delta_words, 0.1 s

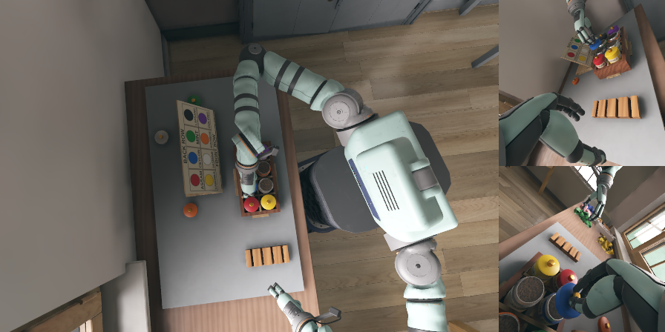R -2 955 71, -1 100 -1, -8 -2 -100, 6, tips 13 30 104, 17 49 105, 3 48 105. L 103 940 -252, 0 100 0, 79 0 -61, 59, tips 13 -3 105, 18 -75 105, 3 -75 105. Base. Camera 1105, 0 99 14, 100 0 0

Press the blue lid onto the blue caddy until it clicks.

R down 16 away 2 tipnear 2 close 6t501508498i500495498m500498499 L right 0 tipaway 0 close 1t500499500m500500500 B500500500
